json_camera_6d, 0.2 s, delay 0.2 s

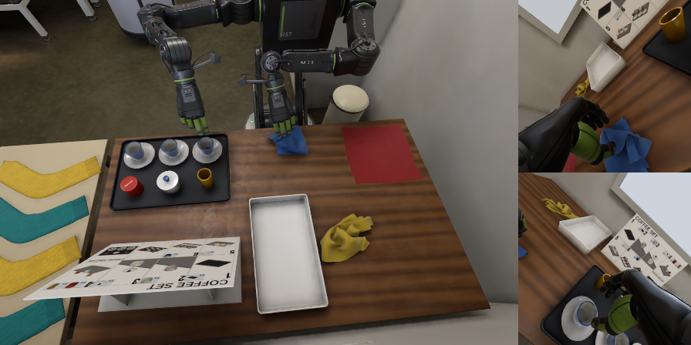R -188 -162 783, 0 45 89, 23 87 -44, 45, tips 14 17 126, 24 80 128, 6 74 127, -10 38 75, -21 38 63. L 73 -164 860, 19 44 88, -13 -87 47, 33, tips 15 -22 124, 21 -71 125, 4 -71 125, -13 -72 122, -27 -74 109. Base. Camera 802, 1 -44 -90
{"right": {"position": [-0.188, -0.162, 0.783], "rotation": [0.972, -0.210, 0.100, 0.233, 0.870, -0.435], "gripper": 0.045, "thumb": [0.014, 0.017, 0.126], "index": [0.024, 0.080, 0.128], "middle": [0.006, 0.074, 0.127], "ring": [-0.010, 0.038, 0.075], "little": [-0.021, 0.038, 0.063]}, "left": {"position": [0.073, -0.164, 0.860], "rotation": [-0.973, 0.205, 0.109, -0.131, -0.873, 0.470], "gripper": 0.033, "thumb": [0.015, -0.022, 0.124], "index": [0.021, -0.071, 0.125], "middle": [0.004, -0.071, 0.125], "ring": [-0.013, -0.072, 0.122], "little": [-0.027, -0.074, 0.109]}, "base": [0.000, 0.000, 0.000]}

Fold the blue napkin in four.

{"right": {"position": [-0.188, -0.162, 0.783], "rotation": [0.972, -0.210, 0.100, 0.233, 0.870, -0.435], "gripper": 0.096, "thumb": [0.015, -0.012, 0.123], "index": [0.021, 0.105, 0.124], "middle": [0.004, 0.106, 0.125], "ring": [-0.012, 0.100, 0.123], "little": [-0.028, 0.101, 0.104]}, "left": {"position": [0.073, -0.164, 0.860], "rotation": [-0.972, 0.205, 0.110, -0.131, -0.873, 0.470], "gripper": 0.034, "thumb": [0.015, -0.022, 0.124], "index": [0.021, -0.071, 0.125], "middle": [0.004, -0.072, 0.125], "ring": [-0.013, -0.072, 0.122], "little": [-0.027, -0.074, 0.109]}, "base": [0.000, 0.000, 0.000]}
